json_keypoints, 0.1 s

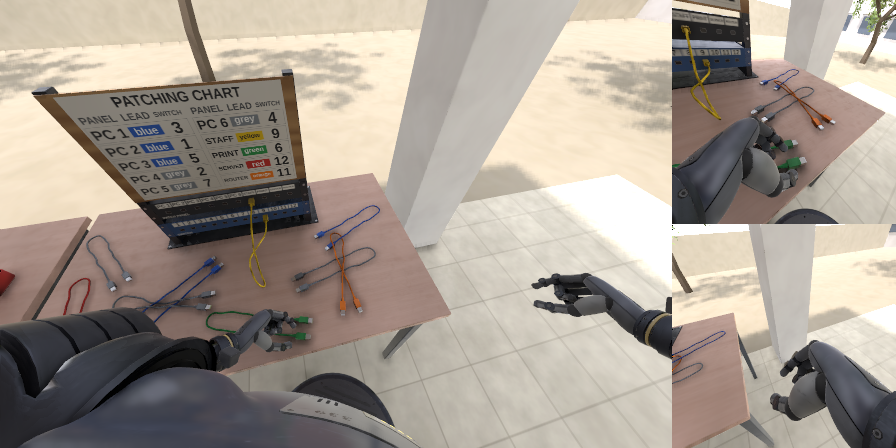R 449 -336 992, 9 64 -77, 99 -14 0, 17, tips 15 25 124, 15 69 126, 6 43 74, -10 40 66, -22 39 60. L 232 184 845, 15 -67 -72, -97 -22 0, 17, tips 15 -24 124, 16 -70 125, 6 -44 74, -10 -40 66, -21 -39 60. Base. Head 18 50. Camera 123 24 1461, 61 20 -76, 31 -95 0
{"right": {"points": [437.7, -412.0, 1083.8, 430.5, -333.0, 992.0, 466.7, -338.3, 991.9], "thumb": [14.9, 24.6, 124.3], "index": [15.4, 68.8, 125.7], "middle": [6.3, 43.5, 74.3], "ring": [-9.9, 40.4, 66.1], "little": [-21.6, 39.3, 59.8]}, "left": {"points": [213.2, 265.0, 932.1, 213.5, 179.9, 845.5, 250.0, 188.2, 845.5], "thumb": [15.2, -24.2, 124.0], "index": [15.5, -69.7, 125.1], "middle": [5.9, -43.6, 74.0], "ring": [-9.7, -39.9, 65.8], "little": [-21.5, -38.8, 59.8]}, "base": [0.0, 0.0, 0.000], "head": [0.318, 0.869]}

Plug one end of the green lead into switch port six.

{"right": {"points": [437.4, -412.1, 1083.9, 430.2, -333.1, 992.1, 466.4, -338.3, 992.0], "thumb": [14.7, 24.5, 124.3], "index": [15.3, 69.2, 125.7], "middle": [6.2, 43.5, 74.3], "little": [-21.4, 39.3, 59.9]}, "left": {"points": [213.7, 264.0, 930.0, 213.9, 178.9, 843.4, 250.3, 187.2, 843.4], "thumb": [15.2, -24.3, 124.0], "index": [15.3, -69.3, 125.0], "middle": [5.7, -43.7, 74.7], "ring": [-9.8, -40.5, 65.1], "little": [-21.1, -39.5, 59.7]}}
